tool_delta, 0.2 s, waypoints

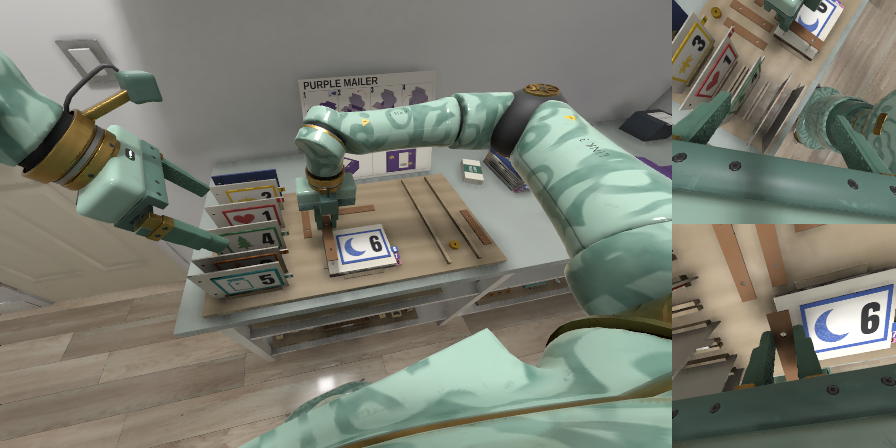R -22 397 322, -2 100 0, 98 2 17, 21. L -183 237 210, 40 88 24, 51 0 -86, 110. Base. Head -21 51. Camera 504, 0 78 63, 100 0 0

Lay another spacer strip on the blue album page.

R499501504499499500479 L500500500 B500500500
